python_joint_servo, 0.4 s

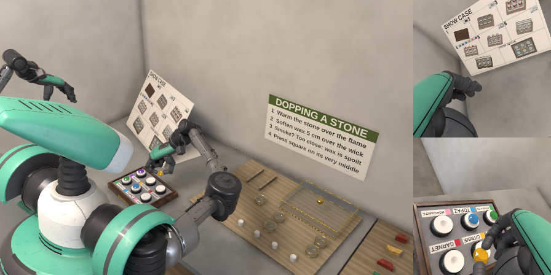R joints 92 7 -82 66 116 -78 -66, 466 123 94, -1 2 -100, -54 84 2, 9, tips 18 30 106, 18 63 108, 7 45 65, -10 42 57, -22 42 52. L joints -50 75 107 115 96 -100 11, 332 463 324, 0 0 -100, -100 0 0, 96, tips 15 12 123, 21 -106 124, 4 -106 125, -13 -107 122, -28 -104 102. Torso joints 229. Base. Camera -309 -637 932, 69 49 -53, 59 -81 1
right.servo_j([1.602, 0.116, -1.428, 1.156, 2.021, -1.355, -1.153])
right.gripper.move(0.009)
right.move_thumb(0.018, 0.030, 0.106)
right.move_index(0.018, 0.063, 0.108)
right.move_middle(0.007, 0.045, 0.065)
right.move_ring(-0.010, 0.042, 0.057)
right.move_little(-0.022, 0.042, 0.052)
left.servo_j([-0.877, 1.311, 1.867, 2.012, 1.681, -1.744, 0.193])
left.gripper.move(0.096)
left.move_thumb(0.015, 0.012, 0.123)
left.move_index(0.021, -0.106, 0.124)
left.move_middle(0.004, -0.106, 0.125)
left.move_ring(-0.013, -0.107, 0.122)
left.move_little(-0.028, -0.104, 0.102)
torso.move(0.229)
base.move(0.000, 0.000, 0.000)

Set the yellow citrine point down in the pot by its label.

right.servo_j([1.600, -0.080, -1.509, 0.926, 2.067, -1.307, -1.249])
right.gripper.move(0.000)
right.move_thumb(0.018, 0.032, 0.105)
right.move_index(0.019, 0.058, 0.106)
right.move_ring(-0.011, 0.042, 0.057)
right.move_little(-0.021, 0.042, 0.052)
left.servo_j([-0.879, 1.311, 1.864, 2.014, 1.681, -1.742, 0.196])
torso.move(0.230)
